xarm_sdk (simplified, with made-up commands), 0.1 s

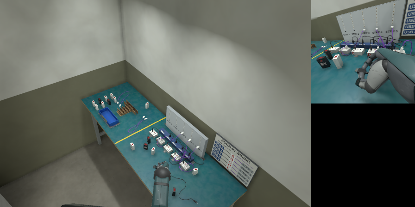R 769 -39 65, 60 48 -64, 62 -78 0, 4, tips 18 33 107, 18 59 109, 6 45 63. Base. Camera -283 22 1617, 76 -2 -65, -1 -100 1
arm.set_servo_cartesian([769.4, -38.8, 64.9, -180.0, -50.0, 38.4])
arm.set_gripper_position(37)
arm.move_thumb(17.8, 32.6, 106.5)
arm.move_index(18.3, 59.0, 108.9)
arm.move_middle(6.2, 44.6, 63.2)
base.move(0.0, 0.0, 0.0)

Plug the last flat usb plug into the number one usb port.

arm.set_servo_cartesian([766.1, -42.4, 114.8, -180.0, -50.0, 37.9])
arm.set_gripper_position(0)
arm.move_thumb(18.8, 47.6, 98.5)
arm.move_index(21.3, 43.0, 98.9)
arm.move_middle(6.1, 44.4, 63.0)
